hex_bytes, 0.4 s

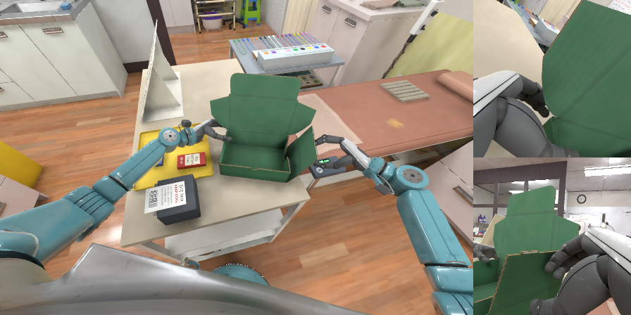R 256 447 335, -80 56 21, -16 -54 82, 41, tips 15 19 124, 21 75 125, 4 75 125. L -28 481 467, 96 27 -7, -3 -18 -98, 60, tips 16 -9 125, 21 -84 126, 4 -84 125. Base. Head 12 54. Camera 554, 0 81 59, 100 0 0

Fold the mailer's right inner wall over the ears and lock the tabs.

9408C399E91F6F357D90B80080080080080080080080080080080080080080080088C8047F27FB800800800800800800800800800800800
